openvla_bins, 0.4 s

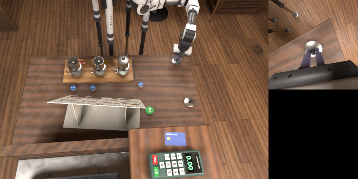R 292 -204 1182, -7 44 89, 98 19 -2, 17. Base. Camera 973, 7 -44 -89

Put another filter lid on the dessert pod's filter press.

101 123 86 128 128 128 25 128 128 128
